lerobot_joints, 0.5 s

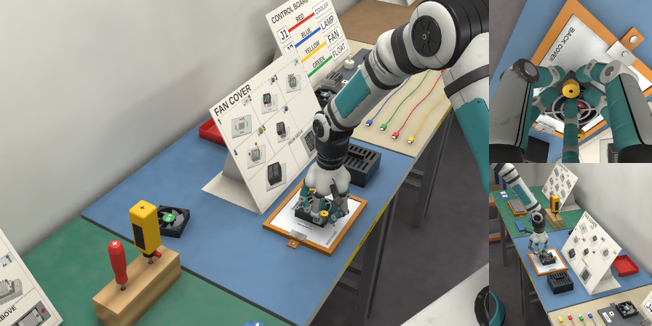R joints 10 41 104 0 35 -15, 577 -92 55, 0 0 -100, 100 9 0, 33, tips 0 -24 147, 23 -7 146, 14 20 147, -14 20 146, -23 -7 146. Torso joints 707. Base. Camera -108 618 922, 66 -46 -59, -58 -82 -1
{"j1.pos": 10.1, "j2.pos": 40.7, "j3.pos": 104.2, "j4.pos": -0.3, "j5.pos": 35.1, "j6.pos": -14.9, "grip.pos": 21, "thumb_x.pos": 0.0, "thumb_y.pos": -24.2, "thumb_z.pos": 146.8, "index_x.pos": 22.8, "index_y.pos": -7.4, "index_z.pos": 146.5, "middle_x.pos": 14.1, "middle_y.pos": 20.0, "middle_z.pos": 146.7, "ring_x.pos": -14.1, "ring_y.pos": 20.3, "ring_z.pos": 146.3, "little_x.pos": -22.7, "little_y.pos": -7.4, "little_z.pos": 146.4, "t1.pos": 707.2, "forward.pos": 0.0, "left.pos": 0.0, "turn_left.pos": 0.0}

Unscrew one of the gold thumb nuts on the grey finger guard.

{"j1.pos": 10.1, "j2.pos": 40.7, "j3.pos": 104.3, "j4.pos": -0.1, "j5.pos": 35.0, "j6.pos": 44.1, "grip.pos": 21, "thumb_x.pos": 0.0, "thumb_y.pos": -24.2, "thumb_z.pos": 146.8, "index_x.pos": 22.5, "index_y.pos": -7.2, "index_z.pos": 145.9, "middle_x.pos": 14.0, "middle_y.pos": 19.9, "middle_z.pos": 146.7, "ring_x.pos": -14.0, "ring_y.pos": 20.2, "ring_z.pos": 146.4, "little_x.pos": -23.5, "little_y.pos": -7.7, "little_z.pos": 145.8, "t1.pos": 707.2, "forward.pos": 0.0, "left.pos": 0.0, "turn_left.pos": 0.0}
